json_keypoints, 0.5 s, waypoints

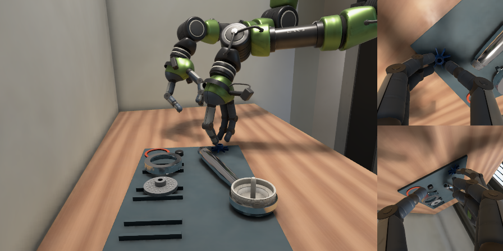R 531 -4 112, -10 63 -77, -88 31 36, 45, tips 0 -31 145, 12 31 147, -12 31 147. L 479 117 46, 0 0 -100, 80 59 0, 17, tips 0 17 145, 12 -17 146, -12 -17 146. Camera 671 728 268, -18 -94 -29, -98 19 -4
{"right": {"points": [542.8, -79.7, 204.8, 559.5, -14.4, 100.4, 502.3, 5.6, 123.9], "thumb": [0.0, -31.3, 145.1], "index": [11.5, 30.8, 147.1], "middle": [-11.5, 30.8, 147.1]}, "left": {"points": [478.7, 116.3, 165.8, 493.4, 127.5, 45.8, 463.9, 105.7, 45.8], "thumb": [0.0, 17.1, 145.3], "index": [11.5, -16.7, 146.4], "middle": [-11.5, -16.7, 146.4]}}

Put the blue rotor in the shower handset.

{"right": {"points": [542.6, -79.7, 204.6, 559.4, -14.4, 100.2, 502.1, 5.6, 123.8], "thumb": [0.0, -31.6, 145.1], "index": [11.5, 30.7, 147.2], "middle": [-11.5, 30.7, 147.2]}, "left": {"points": [479.8, 117.1, 147.2, 494.3, 127.8, 27.1, 464.6, 105.7, 27.3], "thumb": [0.0, 17.3, 145.4], "index": [11.5, -16.2, 147.1], "middle": [-11.5, -16.2, 147.1]}}
